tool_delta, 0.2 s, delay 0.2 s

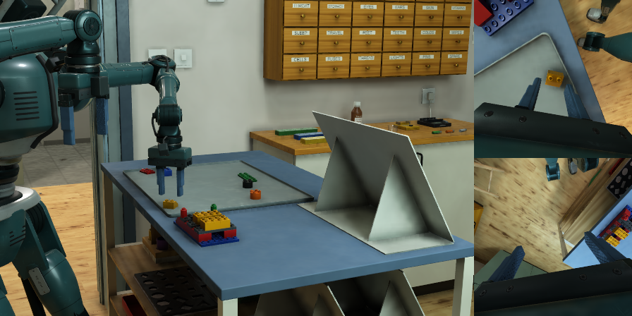R -297 217 1229, 0 100 0, 33 0 95, 110. L -179 452 1664, 1 100 0, -95 1 31, 43. Base. Camera 503, 0 21 98, 100 0 0

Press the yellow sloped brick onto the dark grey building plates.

R500500500 L503501510500500500500
